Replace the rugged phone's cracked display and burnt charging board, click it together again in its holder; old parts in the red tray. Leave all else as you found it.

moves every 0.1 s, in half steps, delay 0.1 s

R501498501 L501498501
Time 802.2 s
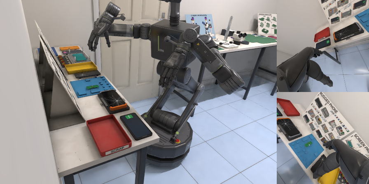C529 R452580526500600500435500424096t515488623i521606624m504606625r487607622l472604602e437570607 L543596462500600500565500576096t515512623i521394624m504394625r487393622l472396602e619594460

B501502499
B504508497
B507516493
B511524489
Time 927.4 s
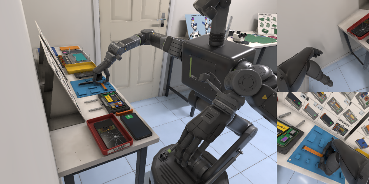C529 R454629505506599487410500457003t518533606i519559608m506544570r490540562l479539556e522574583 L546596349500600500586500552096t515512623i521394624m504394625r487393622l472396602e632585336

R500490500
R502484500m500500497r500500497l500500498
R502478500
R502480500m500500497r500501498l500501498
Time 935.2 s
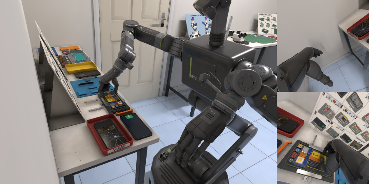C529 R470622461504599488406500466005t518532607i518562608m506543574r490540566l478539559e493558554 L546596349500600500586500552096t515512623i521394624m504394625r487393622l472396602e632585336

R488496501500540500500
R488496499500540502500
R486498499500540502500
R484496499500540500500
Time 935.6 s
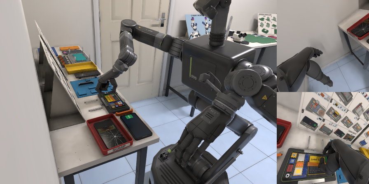C529 R467622461500599487400500493006t518532607i518562608m506543574r490540566l478539559e489556548 L546596349500600500586500552096t515512623i521394624m504394625r487393622l472396602e632585336

R484498499500540500500
R482498498500540500500e484490456
R482498498500540500500e486488455 Le502498500
R480496498500540500500
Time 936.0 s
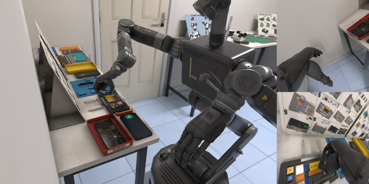C529 R463622461497599487402500521006t518532607i518562608m506543574r490540566l478539559e486555539 L546596349500600500586500552096t515512623i521394624m504394625r487393622l472396602e632585336

R480494496500540502500
R482502498500540500500
R480500498500538500500
R480500498500540500500
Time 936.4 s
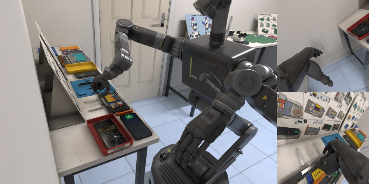C529 R460622460494599488410500543006t518532607i518562608m506543574r490540566l478539559e484554531 L546596349500600500586500552096t515512623i521394624m504394625r487393622l472396602e632585336

R482498498500540502500
R484498499500540502500
R484500499500540500500
R484502499498540500500
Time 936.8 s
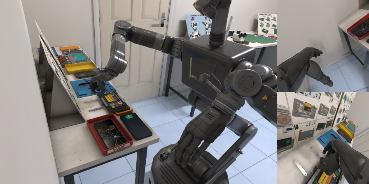C529 R456622459491599490425499566006t518532607i518562608m506543574r490540566l478539559e482554523 L546596349500600500586500552096t515512623i521394624m504394625r487393622l472396602e632585336

R486502499498540500500
R488502499500538500500e497500464
R488502499500538500500e499490460
R486504499500530500500e501488466
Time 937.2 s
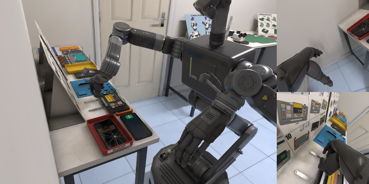C529 R452623459489599493449500586006t518532607i518562608m506543574r490540566l478539559e481556516 L546596349500600500586500552096t515512623i521394624m504394625r487393622l472396602e632585336

R484510499500520500500e500496474
R484516501
R488522501
R494518501
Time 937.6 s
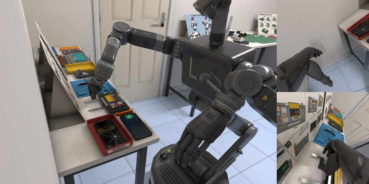C529 R449625458488599495460500591006t518532607i518562608m506543574r490540566l478539559e481555511 L546596349500600500586500552096t515512623i521394624m504394625r487393622l472396602e632585336

R498510502
R500502502
hold
hold
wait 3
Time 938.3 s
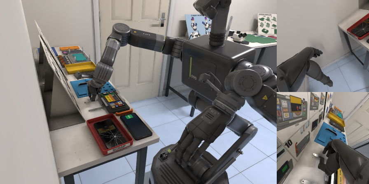C529 R448628458488599495459500591006t518532607i518562608m506543574r490540566l478539559e481556510 L546596349500600500586500552096t515512623i521394624m504394625r487393622l472396602e632585336

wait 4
R500498504
hold
hold
hold
R502508502500502502500
R502516502
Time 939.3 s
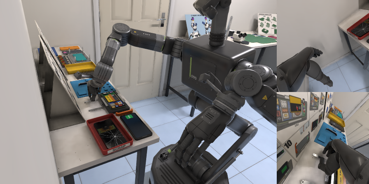C529 R448628459488599495459500591006t518532607i518562608m506543574r490540566l478539559e481556510 L546596349500600500586500552096t515512623i521394624m504394625r487393622l472396602e632585336

R502518502
R502512502
R502506502
hold
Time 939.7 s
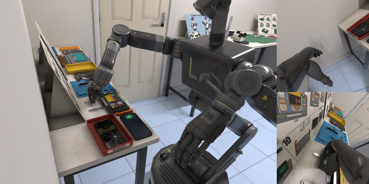C529 R448630459487599495460500592006t518532607i518562608m506543574r490540566l478539559e481558510 L546596349500600500586500552096t515512623i521394624m504394625r487393622l472396602e632585336

hold
Rt500503500i500497500
Rt500505500i501494500
hold
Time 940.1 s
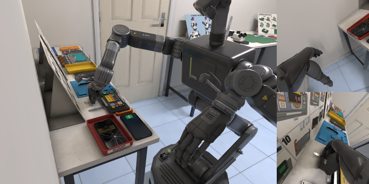C529 R448631459487599495460500592003t518534607i518561608m506543574r490540566l478539559e481558510 L546596349500600500586500552096t515512623i521394624m504394625r487393622l472396602e632585336

Ri501494500
Ri501494500
Rt500497499i500499499
Rt500498499i500499498m500500498r500500499l501501499
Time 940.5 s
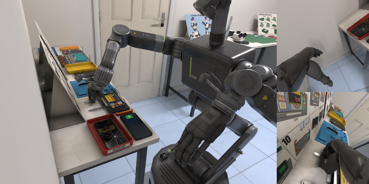C529 R448631459487599495460500592000t518536607i519555609m506544574r490540566l478539559e481558510 L546596349500600500586500552096t515512623i521394624m504394625r487393622l472396602e632585336

Rt500501499i500498499m500500497r500501498l501501498
Rr500500497
Ri500498500m500500498r500501498
Rl500500499
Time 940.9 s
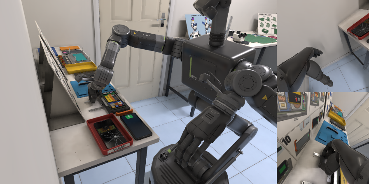C529 R448631459487599495460500592000t517535606i519553608m506544572r490540564l479540557e481558510 L546596349500600500586500552096t515512623i521394624m504394625r487393622l472396602e632585336

R500496502r500500499
R500492502
R500488502
R502486502
R502484502
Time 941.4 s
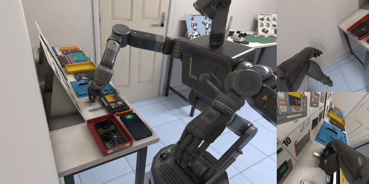C529 R448630459487599495460500592000t517535607i519553608m506544571r490540563l479540557e481558510 L546596349500600500586500552096t515512623i521394624m504394625r487393622l472396602e632585336

R502482502
hold
hold
R500498502
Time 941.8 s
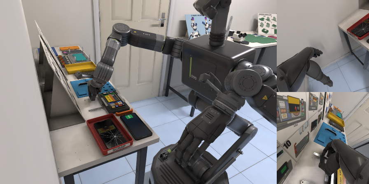C529 R448627459487599495460500592000t517535607i519553608m506544571r490540563l479540557e481556510 L546596349500600500586500552096t515512623i521394624m504394625r487393622l472396602e632585336

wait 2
R504486502
R511476507
R527470516
R546474528
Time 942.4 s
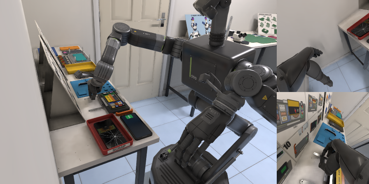C529 R449625459487599495460500592000t517535607i519553608m506544571r490540563l479540557e481555511 L546596349500600500586500552096t515512623i521394624m504394625r487393622l472396602e632585336

R565482540498500502500e506480541
R574490545e511468539
R570498544e511470535
R561504535
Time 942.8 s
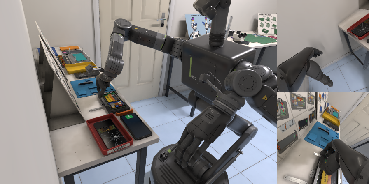C529 R460622466486599494460500592000t517535607i519553608m506544571r490540563l479540557e482551519 L546596349500600500586500552096t515512623i521394624m504394625r487393622l472396602e632585336

R542510526
R525512516
R511510509
R506506505
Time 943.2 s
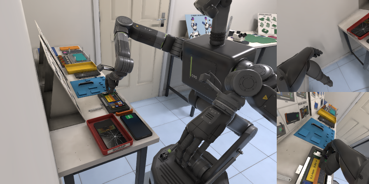C529 R469623471486599493460500592000t517535607i519553608m506544571r490540563l479540557e483549523 L546596349500600500586500552096t515512623i521394624m504394625r487393622l472396602e632584337

R502502500
hold
hold
R500498502
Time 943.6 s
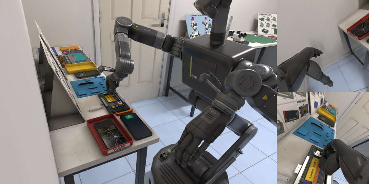C529 R470625471486599494460500592000t517535607i519553608m506544571r490540563l479540557e483550523 L546596349500600500586500552096t515512623i521394624m504394625r487393622l472396602e632584337

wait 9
R502500502500500498500
R502502502
R502504502
R500504502
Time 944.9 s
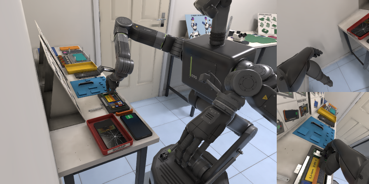C529 R470625471487599494460500592000t517535607i519553608m506544571r490540563l479540557e483550523 L546596349500600500586500552096t515512623i521394624m504394625r487393622l472396602e632584337

R500504502
R502504502
R502504502
R502504502
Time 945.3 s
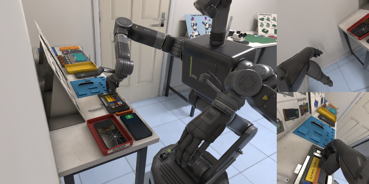C529 R469626471487599494460500592000t517535607i519553608m506544571r490540563l479540557e483551523 L546596349500600500586500552096t515512623i521394624m504394625r487393622l472396602e632584337

hold
hold
hold
Ri500499499
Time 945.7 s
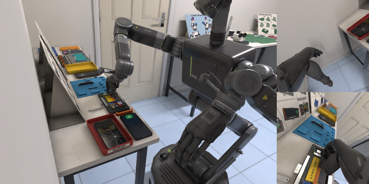C529 R470627471487599494460500592000t517535606i519553608m506544571r490540563l479540557e483551522 L546596349500600500586500552096t515512623i521394624m504394625r487393622l472396602e632584337

Rt500501500i500499500
Rt500499500i500501500
Rt500498500i500502500
Rt500497501i500503500
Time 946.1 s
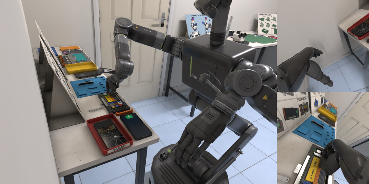C529 R470627471487599494460500592000t517535606i519553608m506544571r490540563l479540557e483551522 L546596349500600500586500552096t515512623i521394624m504394625r487393622l472396602e632584337

R500498502500502500500t500496501i500503500
Rt500494501i499507500m500500501r500500501l500500501
Rt500494501m500500502r500500502l500500502
R502500500m500500502
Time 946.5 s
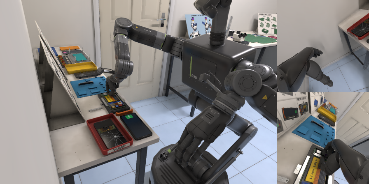C529 R469627472487599494461500592005t518531606i519558608m506544571r490540563l479540557e483551522 L546596349500600500586500552096t515512623i521394624m504394625r487393622l472396602e632584337

Rt500497500m500500502r500500502
R502496500l500500501
R502486502m500500501
R498478496t500500501
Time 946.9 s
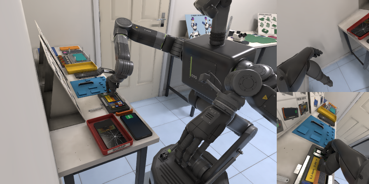C529 R470627471487599494461500592010t518528606i518562608m506544573r490540565l479540559e483551522 L546596349500600500586500552096t515512623i521394624m504394625r487393622l472396602e632584337

R492474481t500504500
R483478460t500505499
R473484437t500504500
R465492417500498500500t500502500
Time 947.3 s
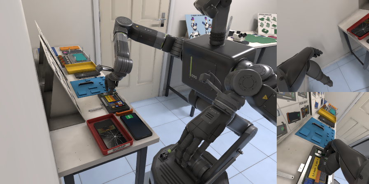C529 R469623469487599494461500592009t518529607i518562608m506543574r490540566l478540559e483549519 L546596349500600500586500552096t515512623i521394624m504394625r487393622l472396602e632584337

R462496404
R464504408
R467512419
R475522442
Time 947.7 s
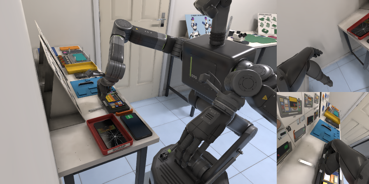C529 R461622450488599494460500592006t518532606i518562608m506543574r490540566l478540559e483551503 L546596349500600500586500552096t515512623i521394624m504394625r487393622l472396602e632584337

R487524469
R495522490
R498514500
R500506502
